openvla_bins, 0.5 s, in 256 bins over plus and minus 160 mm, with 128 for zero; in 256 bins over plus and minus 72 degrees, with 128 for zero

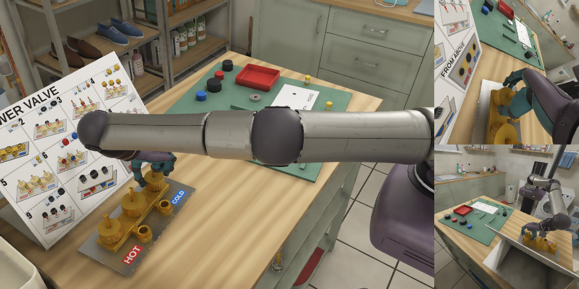R -157 76 936, 0 77 64, 75 -42 51, 49, tips 12 14 124, 24 77 125, 6 78 125, -10 43 56, -22 42 51. Base. Camera 1577, 0 -77 -64

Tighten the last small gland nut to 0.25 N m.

129 128 127 127 57 69 147 129 129 128 128 130 128 129 128 128 128 127 133 128 126 134 128 128 128
